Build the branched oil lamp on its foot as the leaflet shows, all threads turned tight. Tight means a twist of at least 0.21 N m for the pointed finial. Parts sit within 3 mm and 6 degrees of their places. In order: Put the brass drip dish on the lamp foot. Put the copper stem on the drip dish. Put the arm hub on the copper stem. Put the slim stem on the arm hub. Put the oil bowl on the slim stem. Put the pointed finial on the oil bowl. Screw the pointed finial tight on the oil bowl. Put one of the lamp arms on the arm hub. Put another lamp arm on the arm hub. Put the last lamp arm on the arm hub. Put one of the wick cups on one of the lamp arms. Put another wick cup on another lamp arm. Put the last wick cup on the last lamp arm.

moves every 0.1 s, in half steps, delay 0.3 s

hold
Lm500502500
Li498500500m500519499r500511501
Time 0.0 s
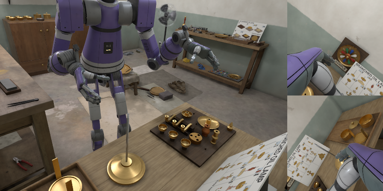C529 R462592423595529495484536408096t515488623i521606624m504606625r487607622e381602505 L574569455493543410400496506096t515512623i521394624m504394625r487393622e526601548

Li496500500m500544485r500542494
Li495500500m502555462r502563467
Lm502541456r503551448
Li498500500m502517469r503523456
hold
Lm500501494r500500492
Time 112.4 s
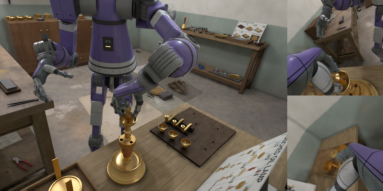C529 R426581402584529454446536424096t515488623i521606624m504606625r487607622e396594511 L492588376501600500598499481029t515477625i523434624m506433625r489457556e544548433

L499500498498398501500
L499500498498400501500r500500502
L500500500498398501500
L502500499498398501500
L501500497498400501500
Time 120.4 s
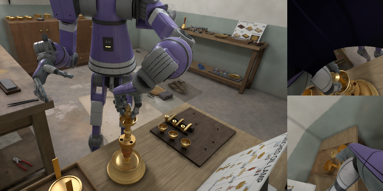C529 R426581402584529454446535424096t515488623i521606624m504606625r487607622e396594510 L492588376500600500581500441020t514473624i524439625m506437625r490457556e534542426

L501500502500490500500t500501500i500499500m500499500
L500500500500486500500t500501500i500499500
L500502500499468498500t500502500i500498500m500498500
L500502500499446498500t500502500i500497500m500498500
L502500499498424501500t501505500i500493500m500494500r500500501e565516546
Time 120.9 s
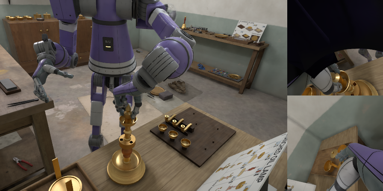C529 R426581402584529454446535424096t515488623i521606624m504606625r487607622e396594510 L492588376500600500583500445022t514474625i524438625m506436625r490457556e535543427

L501500497498408501500t501503500i500493500r500502505
L499500498498402501500t501501500m500496500r500501505
L500502500499398503500i500497500m500498500r500501505
L502498499499398503500r500501505
L499498498498400501500r500501505
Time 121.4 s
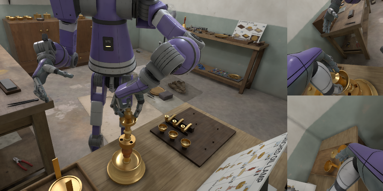C529 R426581402584529454446535423096t515488623i521606624m504606625r487607622e396593511 L492588376501600500600499498033t514479624i524432625m506431625r490458557e549546436

L499500498498402501500r500501503
L499500498498398501500
L500500500500400500500r500500501
L501498497500400500500
L501498497499398498500e442528464
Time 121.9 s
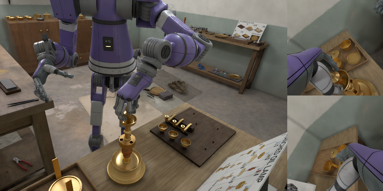C529 R426581402584529454446535424096t515488623i521606624m504606625r487607622e396593511 L492589375500600501559499581034t515478624i524429625m506429625r490459565e559549447

L502498499499404498500t500497500i500502500m500503500
L500500500499414498500t500495500i500504500m500505500
L500500500501436497500t500495500
L500500500501462497500t500495500i500504500m500505500
Lt501500500i500504500m500505500
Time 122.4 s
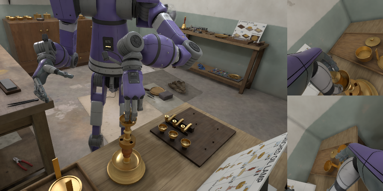C529 R426581402584530454446536424096t515488623i521606624m504606625r487607622e396594511 L493588375499600501477499597034t515478624i524429625m506429625r490459566e547557441

Lt501501500i500504500
L500502500502506499500t501497499i500499500m500500499
L500502500502526499500t501492498i500500499m500501499r500500498
L500500500500552500500t501491498i499501499r500500497e547484519
L500500500500578500500t500494499
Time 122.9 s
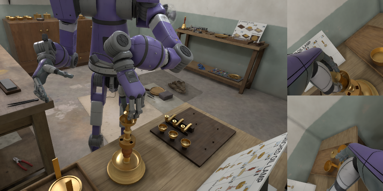C529 R426581402584529454446535424096t515488623i521606624m504606625r487607622e396594510 L493588375499600500441500580023t515474625i524435625m506437625r490459566e539559437

L500500500500596500500t500493499r500500497
L498500501500604500500t499493499i500503500m500503499r500500497
L498500501501602502500t499492498
L498500501501602502500t499491498i500505499m500504499r500500497
L498500501499600503500t500491497m500505498
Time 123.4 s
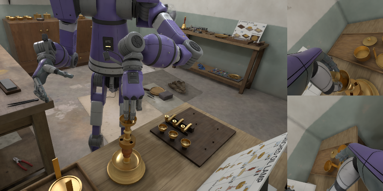C529 R426581402584529454446535424096t515488623i521606624m504606625r487607622e396593511 L493589375501600501493499600021t516472624i523434625m506437625r490459563e551555443

L498500501499598503500r500499497
L498500501501598502500
L498500501501600502500t501491498r500499498
L498500504501602502500
L498500504500604500500
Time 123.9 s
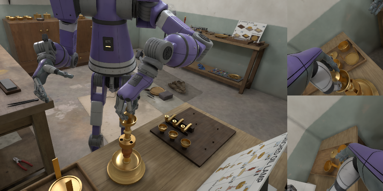C529 R426581402584530454446536424096t515488623i521606624m504606625r487607622e396594511 L492589375501600500577499564020t515471624i524435625m506436625r490459559e559548445

L498500504500602500500r500499499
L499500506500588500500
L501500504499574498500
L501500504501544497500
L501500504501516497500t503489497
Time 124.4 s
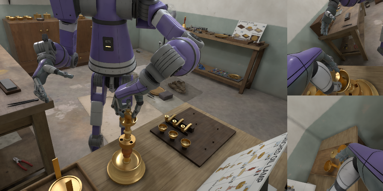C529 R426581402584530454446536424096t515488623i521606624m504606625r487607622e396594511 L492589375500600500596500474021t514471624i524436625m506437624r490458557e544545432

L501500504
hold
Lt502490498i499502500m500503499
L501500504499496498500t501496500i500501500m500501500
L501500504499492498500t500501500i500499500m500499500
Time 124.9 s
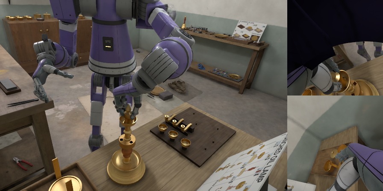C529 R426581402584530454446536424096t515488623i521606624m504606625r487607622e396594511 L492589376500600500581500441021t514472624i524436625m506437624r490457556e534542426

L502500503502490499500
L501502502502488499500t501501500i500497500m500498500
L500502500499472498500t501501500i500497500m500498500e529504514
L502500499499452498500t501503500i500495500m500495500
L502500499500428500500t501503499i500497500m500496500
L502502499498408501500m500496500r500501502
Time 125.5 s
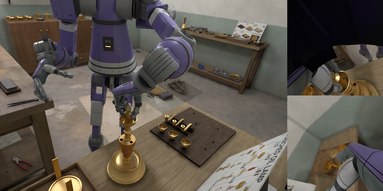C529 R426581402584529454446535424096t515488623i521606624m504606625r487607622e396594511 L492588376500600500585500447025t513475624i524435625m506436625r490457556e536543427

L500500500498400501500t501501500i500499500r500501505
L500498500498400501500i500498500m500498500r500501505e565502553
L499498498499400503500r500501506
L499500498499404503500t500499500r500501505
L502500499498406501500r500501504
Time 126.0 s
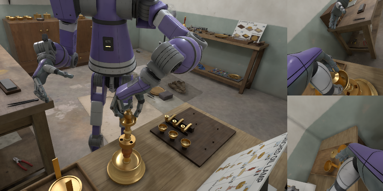C529 R426581402584529455446535424096t515488623i521606624m504606625r487607622e396593511 L492589376501600501599498514033t514478624i524431625m506430625r490458558e552547439

L502500499498404501500
L499498498498404501500
L499500498500400500500
L501500497499398498500
L502500499499398498500i500499500
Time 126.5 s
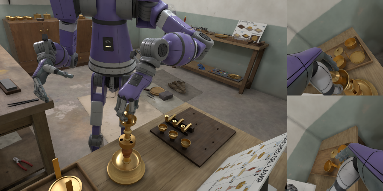C529 R426581402584529454446535424096t515488623i521606624m504606625r487607622e396594510 L492589375500600501549499587034t515478624i524429625m506429625r490460565e560548446

L500498500501410497500t500495500i500504500m500504500
L500500500501428497500i500509500
L500500500501452497500e458506478
L501500502502480499500t500501500i500504500m500504500
Li500499500
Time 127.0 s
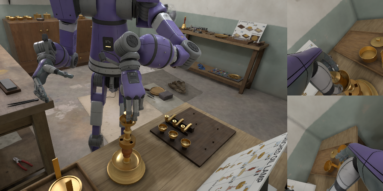C529 R426581402584530454446535424096t515488623i521606624m504606625r487607622e396594510 L493589375499600500460499592033t515477624i524429625m506430625r490460566e545556439

Lm500504500
L500502500502516499500t501496499i500501500m500499500
L499502498500542500500t501493499i499504500m500500499r500500498
L500500500500568500500t501492498i499504499r500500497
L500500500500588500500t501492499m500501500
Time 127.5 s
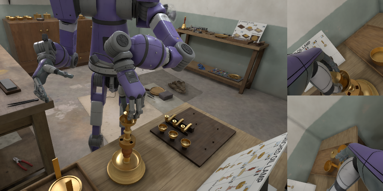C529 R426581402584529454446535424096t515488623i521606624m504606625r487607622e396594510 L493588375499600500441499581025t515476624i524435625m506436625r490460566e540557436

L500500500500602500500i500504499m500502500r500500497e572466538
L500500500500606500500t499492498i500505499r500500497
L500500500499602503500t499491498m500503499
L500500500499600503500r500500497
L500500500499598503500t500490498i499507499m500505499e511470495
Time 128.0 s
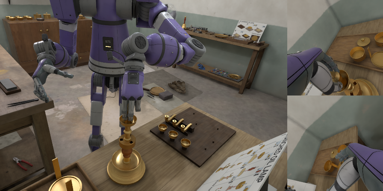C529 R426581402584529454446535424096t515488623i521606624m504606625r487607622e396594511 L492589375500600501495499600022t516472624i523436625m506436624r490460563e554552443

L500500500501594502500i499507498r500499497
L500500500501598502500
L498500501500600500500
L499500503500602500500r500499499
L499500503500602500500
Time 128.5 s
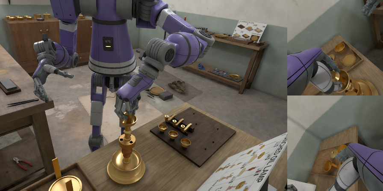C529 R426581402584529454446535424096t515488623i521606624m504606625r487607622e396593511 L492589375501600501583499556021t516472624i524436626m506436625r490459558e559544444

L499500503500598500500t499493499i499505499m500502499r500499499e425478442
L499500503500582500500t498492498m500503499
L499500503500560500500t497493498i499503499m500502499r500499500
L500500500499528498500t497492497m500504498
Lt497490497
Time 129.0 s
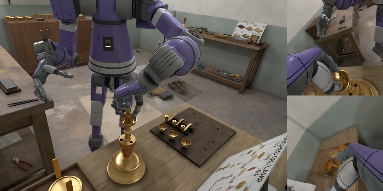C529 R426581402584530454446536424096t515488623i521606624m504606625r487607622e396594511 L492589376500600500594500465020t517472624i524437625m506436625r490458556e543542430

Lt497489497i500502499m500504498
Li500502500
Lt498494499i500501500m500503499
L496500498499494498500t500499500i499500500m500501500
L496500498499490498500t500501500i500499500m500499500
L499500498500490500500t499501500i500498500m500498500
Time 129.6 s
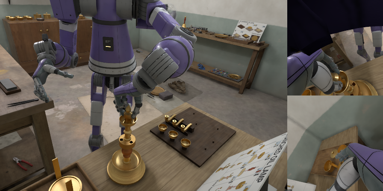C529 R426581402584529454446535424096t515488623i521606624m504606625r487607622e396594511 L493589376500600500581500441019t517471624i523439624m506436624r490457556e536540426

L499500498498484501500t499501500i500497500m500497500
L499500498497470499500t499502500i500497500m500497500e533502516
L502502499500452500500t499504499i500496500m500496500
L502500499500434500500
L500500500500424500500t499502500i500496500r500501503
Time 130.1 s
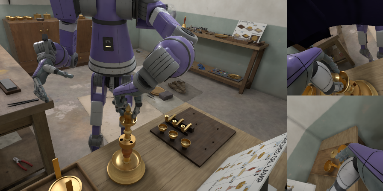C529 R426581402584529454446535424096t515488623i521606624m504606625r487607622e396594511 L492589376500600500586500449024t518474625i523437625m506435624r490457556e538541427

L500500500498420501500i500496500m500498500r500501505
L500500500498424501500i501496501m500498501r500501505e555500542
L499498498499438503500t499500501r500501505
L499498498499458503500t499500500r500501504
L502500499500478500500r500501504
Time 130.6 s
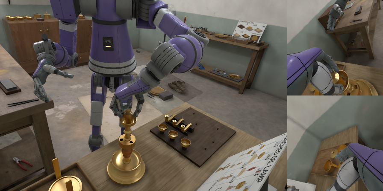C529 R426581402584529454446536424096t515488623i521606624m504606625r487607622e396593511 L492589376501600500600499508032t516478624i523432625m506430624r490458559e552543437

L500502500500494500500
hold
L500500500t500495500i500506500m500505500
hold
Li500506500m500505500
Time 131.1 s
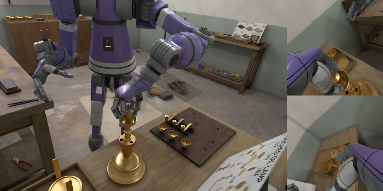C529 R426581402584529454446535424096t515488623i521606624m504606625r487607622e396594510 L492589375500600500591500541034t515478624i524429626m506429625r490459565e558543442

Lt500496500i500506500m500505500
Lt500496500i500506500m500505500
Lt500501500i500507500m500501500
Lt500491498i499505498m500505498
Lt502479493i498509496m500510495r500500497
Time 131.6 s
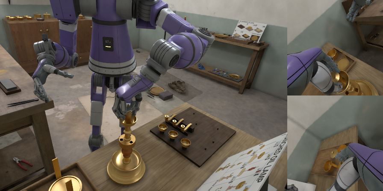C529 R426581402584529454446535424096t515488623i521606624m504606625r487607622e396594510 L492589375500600500591500541023t515473624i524436626m506434626r490459566e558543442

Lt502474491i497511495m500512495
Lt502478493i498510497m499510496r500500497
L500500500500508500500i498510496r500500497
L500500500500528500500
L500500500500550500500r500500497
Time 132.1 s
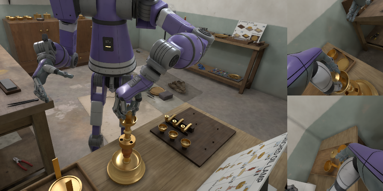C529 R426581402584529454446536424096t515488623i521606624m504606625r487607622e396594510 L492589376500600500591500541019t515471624i524439625m507436625r490459563e558543442

L500500500500568500500
L500500500500580500500t499480493r500499497
L501500502499586498500t497479493i498512496m501510496
L499500503499582498500t495480493r500499498
L499500503502568499500t495477491i498514495m500510495r500499498
